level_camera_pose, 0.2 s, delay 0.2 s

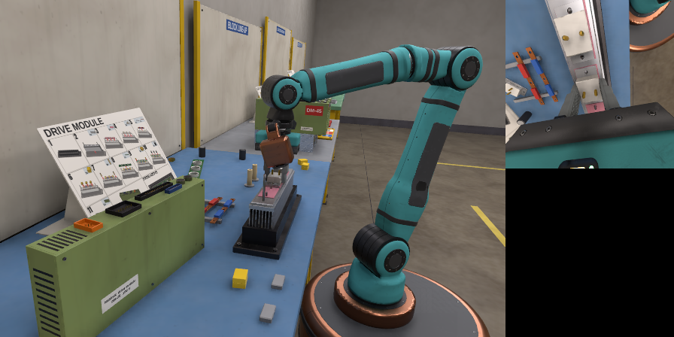R 74 301 946, 0 100 1, 97 0 -25, 35. Camera 433, 1 28 96, 100 -4 0
R518575487500600501597500475035

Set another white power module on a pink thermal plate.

R518576487500600500597500475048
